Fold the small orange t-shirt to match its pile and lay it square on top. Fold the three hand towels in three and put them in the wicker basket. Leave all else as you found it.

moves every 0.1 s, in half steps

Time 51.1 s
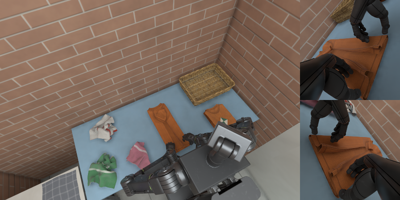C558 R544824353500600500421500561036t513515604i518563605m503564605r490564602l477565592e635775363 L514824339499600500494500400035t513485604i517436605m503436605r489436602l477434592e448776276

R492528502 L498530501499500498500
R496520500
L500512500
hold
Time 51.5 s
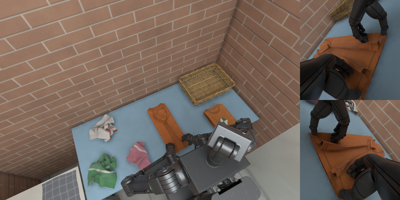C558 R543827354501600500421500561036t513515604i518563605m503564605r490564602l477565592e634776362 L514827340500600500494500400035t513485604i517437605m503436605r489436602l477434592e449776276

hold
hold
R500504500
hold
R500506500 L501504497
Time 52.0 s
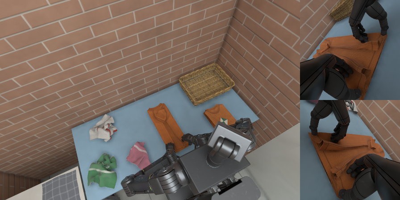C558 R543827354501600500421500561036t513515604i518563605m503563605r490564602l477565592e634776362 L514827340500600500494500400035t513485604i517437605m503437605r489436602l477434592e449776276

R501506497 L501506497t499501500
R501508497
R501508497
L499506498
Lm501499501
